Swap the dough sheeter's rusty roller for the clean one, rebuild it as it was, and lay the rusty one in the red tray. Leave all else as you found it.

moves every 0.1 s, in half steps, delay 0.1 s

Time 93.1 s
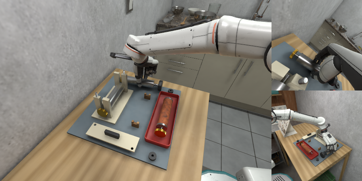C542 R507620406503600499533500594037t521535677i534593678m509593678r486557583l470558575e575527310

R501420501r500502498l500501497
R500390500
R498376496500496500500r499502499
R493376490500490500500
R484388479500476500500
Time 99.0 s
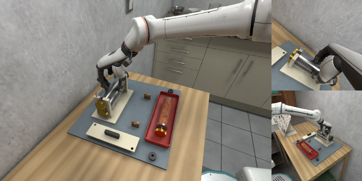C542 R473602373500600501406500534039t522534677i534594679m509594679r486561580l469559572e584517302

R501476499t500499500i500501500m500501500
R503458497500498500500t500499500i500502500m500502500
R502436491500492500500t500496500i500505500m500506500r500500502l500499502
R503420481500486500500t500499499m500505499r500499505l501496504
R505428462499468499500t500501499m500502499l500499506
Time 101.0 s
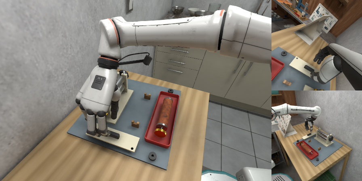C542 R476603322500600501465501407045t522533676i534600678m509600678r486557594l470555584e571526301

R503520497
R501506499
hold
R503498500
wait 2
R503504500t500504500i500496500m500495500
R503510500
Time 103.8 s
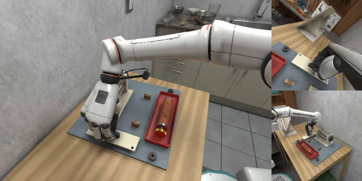C542 R476615322500600500465500406008t521550676i534579678m509579677r486557590l470556581e568528302

R501456499i496482493r500501496l500501497
R501426499r500501496l500501497
R500402500500502500500r500501496l500501497
R500384506500506500500
R500380511500510500500r499501497l500501497
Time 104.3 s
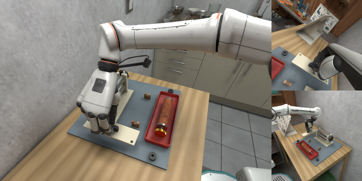C542 R476600322500600500465500406008t521550676i533580678m508579677r486558584l470558576e570526301

R500394527500524500500
R499410545500542500500t503531488r499502498l500501498
R498440561500554500500
R498466567500562500500
R497484571501566501500r500502499
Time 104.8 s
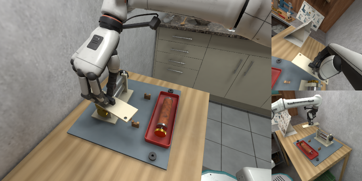C542 R475574331501600500439500421008t521550676i533579678m508579677r485560580l469559573e575522302

R497490574501568501500
R497492574503568503500
R497492574503568503500
R499490572503568503500
R497492574504568504500
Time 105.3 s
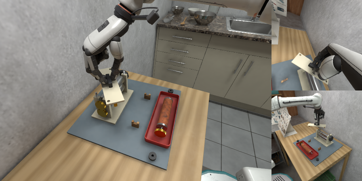C542 R474572351502600498404501473008t521550676i533579678m508580677r486561580l469560572e584517302

R497494568506564503500
R497500562504558501500
R498522547504544501500
R500546530504528501500
R502548510504512501500
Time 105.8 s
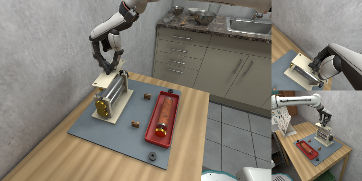C542 R473573369501600498404501529008t521550676i533579678m508580677r486561580l469560572e586515300

R501538501
R503520497503500500500
hold
hold
hold
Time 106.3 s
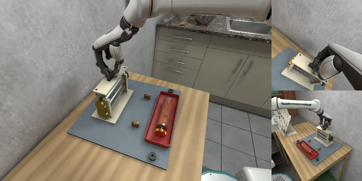C542 R473582371500600500406501534008t521550676i533579678m508580677r486561580l469560572e586514300

R501498499
R497498497
R494500497499498499500
R497504497
R501508499
R503508497
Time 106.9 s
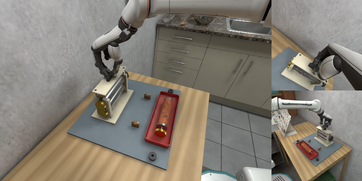C542 R472583371501600499406501533008t521550676i533579678m508580677r486561580l469560572e585515300

R501508499
R501506499
R501508499
R503508497
R503508497
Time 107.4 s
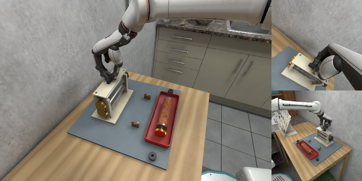C542 R472586371501600499406501533008t521550676i533579678m508580677r486561580l469560572e585516300

R503506500
R503506500
R501508499
R501506499
R503502497
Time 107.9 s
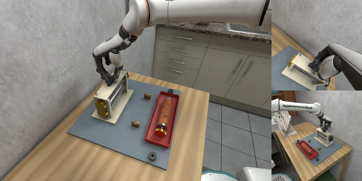C542 R472589371501600499406501533008t521550676i533579678m508580677r486561580l469560572e585516301

Rt502530489m499484492
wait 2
Rt501516495i499491497m500492496
Rt501500500i501500500m501500500
R501496499t500499500i500501500m500501500
R501494499t500499500i499502500m500501500
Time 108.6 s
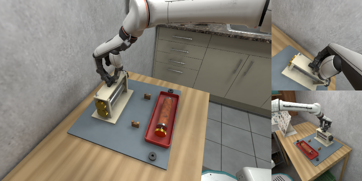C542 R472589371501600499406501534011t521549676i534581679m509581678r486561580l469560572e585516300

R501480499t500499500i499502500m499502500
R503462497t500498500i500502500m500502500
R509444490500498500500t500492500i500510500m500509500r500497504l501497503
R516442477t500487500i500514500m500514500r500496505l501496505
R531468455500494500500t500484500i500517499m500517500r500497509l501498508
